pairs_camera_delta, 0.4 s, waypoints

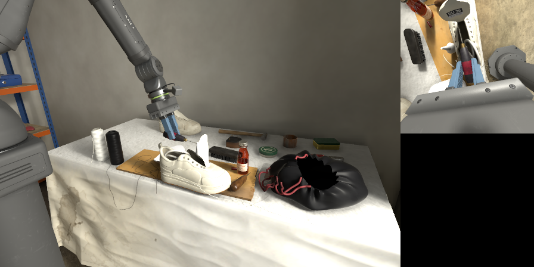R -89 3 774, 33 93 17, -43 31 -84, 22. Camera 1036, -4 -94 -34

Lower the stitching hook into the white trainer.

position x=+6 y=+40 z=+12 rotation rx=+4.2 ry=-3.0 rz=+7.8 grip=-4
